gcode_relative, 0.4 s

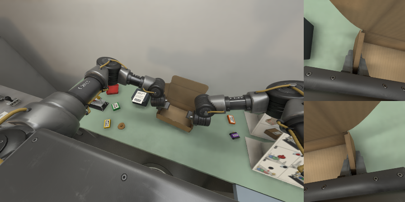R 536 -144 58, 54 -8 -84, -16 -99 -1, 9. L 571 78 64, 52 -7 -85, -16 -99 -2, 9. Base. Camera 124 23 664, 60 19 -78, 30 -95 0

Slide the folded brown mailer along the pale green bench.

T1 G91 G1 X25.2 Y26.4 Z0.8 A0.8 B1.0 C1.9 S0.0
T2 G91 G1 X17.8 Y25.8 Z-0.7 A0.4 B-1.2 C2.2 S0.0
M100 (base) 0.0 0.0 -0.1
